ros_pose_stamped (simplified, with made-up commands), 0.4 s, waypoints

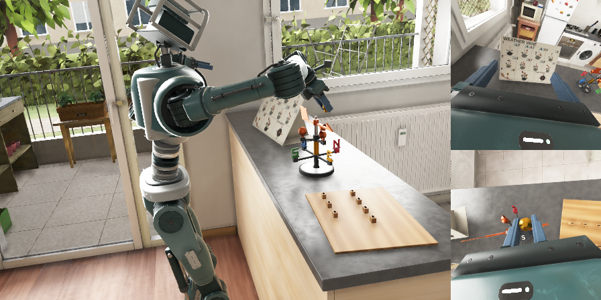R 558 -118 266, 57 5 -82, 9 -100 0, 23. L 275 555 371, 95 -7 -29, -7 -100 -1, 110. Base. Camera -75 -1347 612, 19 92 -33, 97 -23 -9
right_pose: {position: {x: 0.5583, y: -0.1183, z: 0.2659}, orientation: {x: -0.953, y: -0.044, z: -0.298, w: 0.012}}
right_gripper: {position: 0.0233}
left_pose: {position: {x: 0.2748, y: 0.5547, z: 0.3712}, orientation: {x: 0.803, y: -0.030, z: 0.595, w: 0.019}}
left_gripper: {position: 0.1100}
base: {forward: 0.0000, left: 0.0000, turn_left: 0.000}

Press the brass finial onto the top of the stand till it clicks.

right_pose: {position: {x: 0.5689, y: -0.0630, z: 0.2648}, orientation: {x: -0.952, y: -0.048, z: -0.301, w: 0.015}}
right_gripper: {position: 0.0001}
left_pose: {position: {x: 0.2747, y: 0.5547, z: 0.3711}, orientation: {x: 0.803, y: -0.030, z: 0.595, w: 0.019}}
